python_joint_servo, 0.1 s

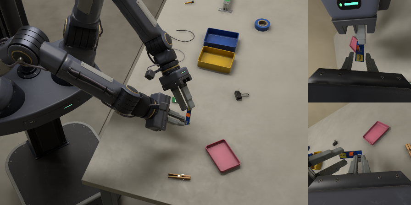R joints -48 67 -13 67 52 23 141, 522 319 112, 27 71 -65, 68 -62 -39, 9. L joints -27 22 -64 123 111 28 -31, 493 365 127, 77 0 -64, -63 -21 -75, 34. Torso joints 508. Camera 1252 -209 1275, -55 33 -77, 53 85 -2
right.servo_j([-0.845, 1.165, -0.221, 1.176, 0.905, 0.401, 2.461])
right.gripper.move(0.009)
left.servo_j([-0.475, 0.378, -1.109, 2.144, 1.930, 0.487, -0.546])
left.gripper.move(0.034)
torso.move(0.508)

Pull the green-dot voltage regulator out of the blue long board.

right.gripper.move(0.000)
left.servo_j([-0.475, 0.379, -1.109, 2.145, 1.933, 0.487, -0.548])
left.gripper.move(0.039)
